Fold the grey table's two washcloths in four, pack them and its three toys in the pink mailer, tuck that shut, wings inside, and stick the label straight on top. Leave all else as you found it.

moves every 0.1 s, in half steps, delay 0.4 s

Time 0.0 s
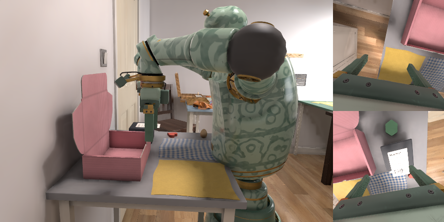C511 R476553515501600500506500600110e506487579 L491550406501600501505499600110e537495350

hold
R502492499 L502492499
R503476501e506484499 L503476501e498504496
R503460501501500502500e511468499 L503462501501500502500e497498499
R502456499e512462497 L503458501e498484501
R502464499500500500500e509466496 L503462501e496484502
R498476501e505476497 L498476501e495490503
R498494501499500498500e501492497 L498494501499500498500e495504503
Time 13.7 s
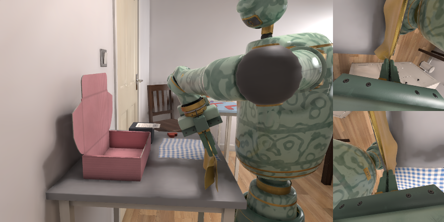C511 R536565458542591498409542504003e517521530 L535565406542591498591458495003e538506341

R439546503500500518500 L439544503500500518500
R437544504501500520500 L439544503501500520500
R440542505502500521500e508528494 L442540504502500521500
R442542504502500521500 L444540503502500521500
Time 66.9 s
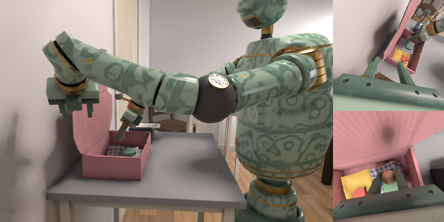C511 R449581476451587503505500600034e521533531 L441538405479571568596500529050e522517361

hold
R502504504
hold
hold
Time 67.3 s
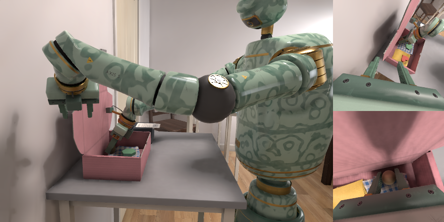C511 R443590476449586502505501600034e522535526 L441538404479571568596500529050e522517361

R502502504
R501500502500500500513
R501498502
R505488502500500500505
R522458500
R542428500e496482542
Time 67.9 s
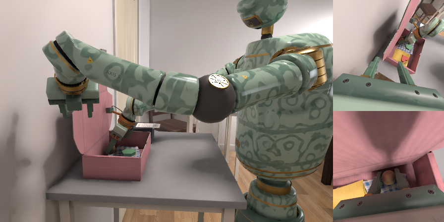C511 R443590476449586502505501600039e522535526 L441538405479571568596500529050e522517361

R555408504e493472550
R556400510500496500500
R541410529498476505500
R524422549495456509500
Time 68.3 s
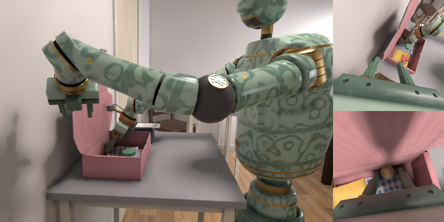C511 R446584476449586502505501600053e521534531 L441538405479571568596500529050e522517361

R510434566495444509500
R503440574494436510500
R504442576493434512500
R505442578493436512497
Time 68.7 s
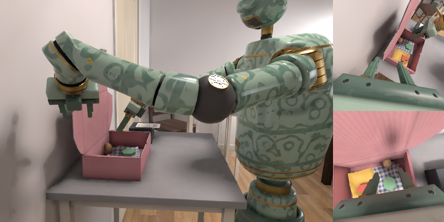C511 R455566479447585497497502600053e522529542 L441538404479571568596500529050e522517361

R507442579495436512500
R506444577493436512500
R502448568493436512500
R490458558495440512500
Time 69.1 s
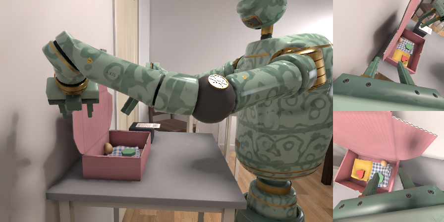C511 R457551497450579464447505585053e533525569 L441538405479571568596500529050e522517361

R450480531495462509500
R417502507498484505500
R441508498
hold
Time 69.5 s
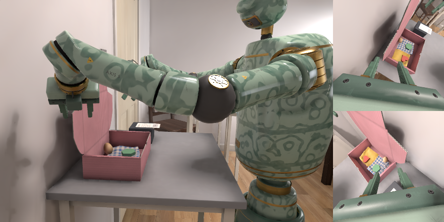C511 R458539513467572440413502550050e537522574 L441538405479571568596500529050e522517361

R500500500
hold
hold
hold
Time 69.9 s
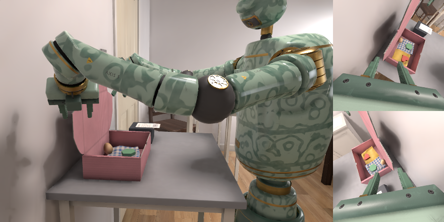C511 R445538515473570434407500538050e529519565 L440538404479571568596500530050e522517361

hold
R493518481 L493520517
R484538463 L483544533
R481546456 L479554539
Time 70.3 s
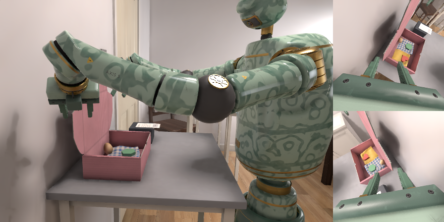C511 R445538515473571435408500539050e528519564 L441538405479571568596500529050e522517361

R483540460500500500476 L484548537500500500476
R495524471 L497528526
R509508487500500500468 L508512512500498500470
R514500493 L515502504
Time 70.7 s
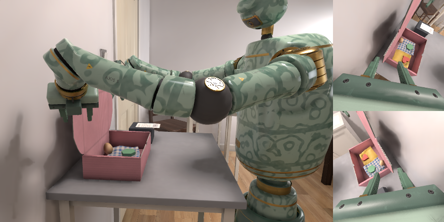C511 R444543511473571435408500539050e527521561 L439543408479571568596500529050e520519364

R513500500 L515500499
R509500500 L509500500500500500500
hold
R502498499
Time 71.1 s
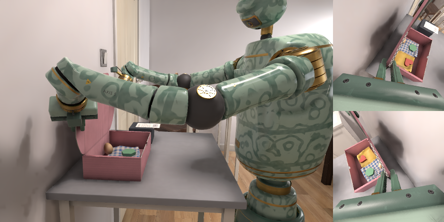C511 R442549505473570434408500538003e526524557 L437550414480570568596500529003e519522367

hold
R502498499500504500500 L503500501499496498500
R507500496500524500500 L508500503499476498500
R515498490500544500500 L516500506499456498500
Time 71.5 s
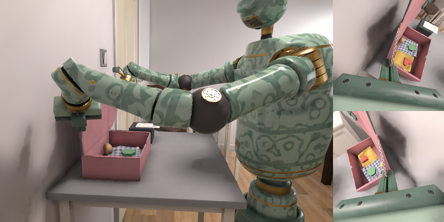C511 R444549505473570434408500538002e527525559 L439550414479570568596500530002e521524365

R519498489500552500500 L522500509499448498500
R518500487500552500500 L520500510499448498500
R515500486500552500500 L518500514499448498500
R514498484500550500500 L516500514499448498500
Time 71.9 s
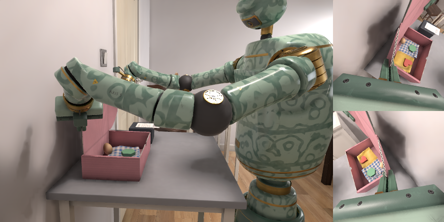C511 R445549504465571438413500550002e531527564 L440550415470571564591500541002e526526359

R512498483499550498500 L514500515498450496500
R509500482499552498500 L513500518498450496500
R508500480499552498500 L510500520499450498500
R506500479500552500500 L508500521500448500500
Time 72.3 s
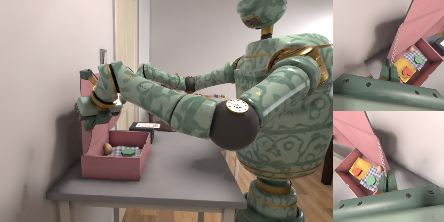C511 R448549501445570455437500577002e534528568 L444550417449570550570501571002e531527352

R506502479499552503500 L509500522501448502500
R508504480499548507500 L511502519503452505500
R519510484498536519500 L520510515505464520500
R529516490498522532500 L529516508504478531500
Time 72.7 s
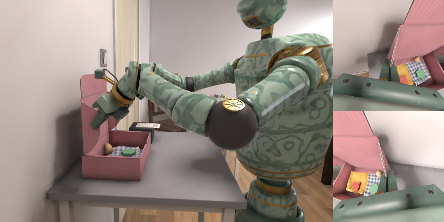C511 R450549497432571480472500596002e531528563 L447550421434570526538501593002e529528355

R533520495499512538500 L532520502505488538500
R531524496499504538500 L530524499503494538500
R530526497501502538500e529536515 L528526498503498538500
R528528498501502538500e528532511 L528528498503498538500
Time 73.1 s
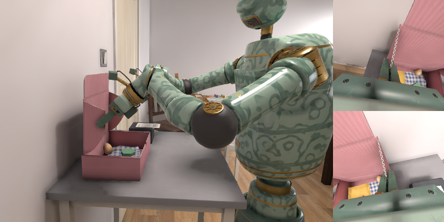C511 R454550493422562507508500600002e527535552 L450551426421562501501500600002e527535363

R526530498501502538500e528532507 L526530498501500539500
R524532499500502540500e528534502 L523532498501500539500
R520534499501500539500e524534495 L519534498503498538500
R517532498501500538500e521532492 L517534498502498537500
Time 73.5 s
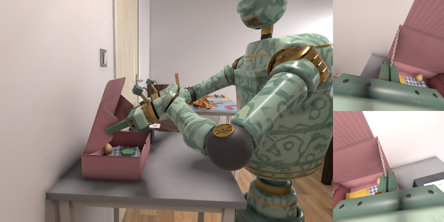C511 R460556492407536510511502599002e534543555 L457556426407536499498497600002e535544359

R513518498500500522500 L511520499502500521500
R506504499 L504506500501500506500
hold
R500498500
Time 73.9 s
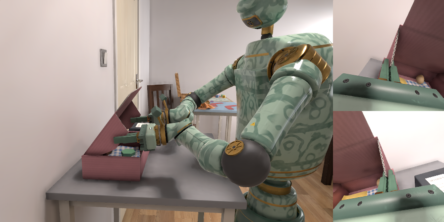C511 R465562491401510510510504599002e538548555 L462562426400510500500496600002e541549359

hold
hold
hold
R499498498
